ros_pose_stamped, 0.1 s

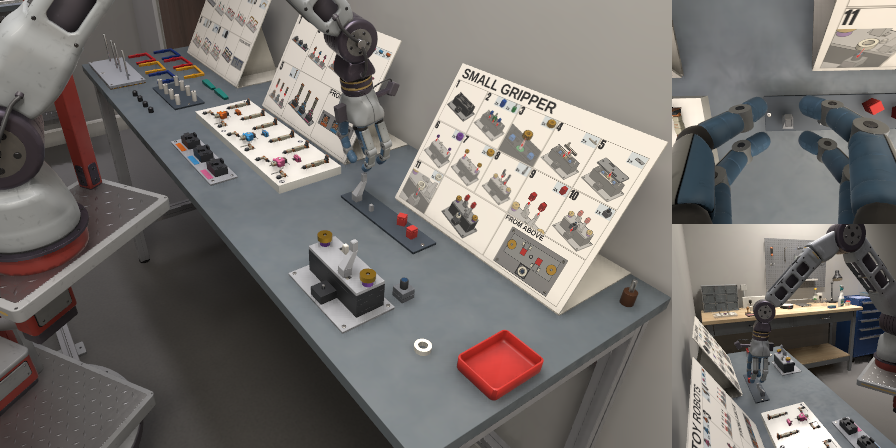R 671 468 97, 9 14 -99, 85 -53 0, 27, tips 18 -22 147, 18 21 147, -18 21 147, -18 -21 147. Camera 1030 -471 619, -34 75 -56, 91 41 0
pose: {position: {x: 0.6711, y: 0.4677, z: 0.0973}, orientation: {x: -0.873, y: -0.481, z: -0.076, w: 0.040}}
gripper: {position: 0.0269}
thumb: {thumb_x: 0.0182, thumb_y: -0.0217, thumb_z: 0.1466}
index: {index_x: 0.0184, index_y: 0.0211, index_z: 0.1467}
middle: {middle_x: -0.0184, middle_y: 0.0214, middle_z: 0.1465}
ring: {ring_x: -0.0184, ring_y: -0.0215, ring_z: 0.1465}

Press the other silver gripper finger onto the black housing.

pose: {position: {x: 0.6718, y: 0.4669, z: 0.0777}, orientation: {x: -0.872, y: -0.481, z: -0.078, w: 0.041}}
gripper: {position: 0.0267}
thumb: {thumb_x: 0.0182, thumb_y: -0.0218, thumb_z: 0.1466}
index: {index_x: 0.0184, index_y: 0.0213, index_z: 0.1466}
middle: {middle_x: -0.0184, middle_y: 0.0215, middle_z: 0.1465}
ring: {ring_x: -0.0184, ring_y: -0.0216, ring_z: 0.1465}
